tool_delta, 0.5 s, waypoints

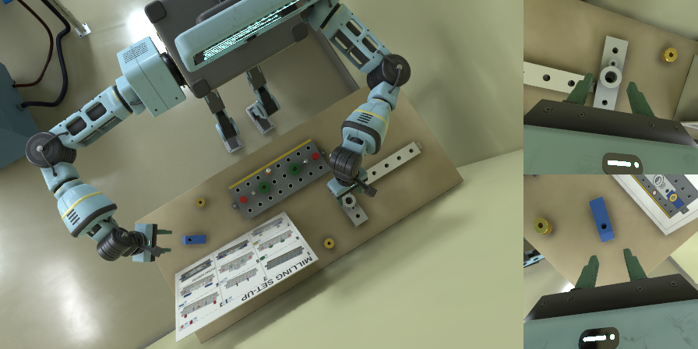R -325 1150 -62, 42 91 -1, -3 0 -100, 46. L 264 1126 83, 24 89 -38, -84 0 -55, 62. Base. Camera 1199, -2 99 13, 100 2 0

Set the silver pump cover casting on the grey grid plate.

L494502538501500500500 B500500500
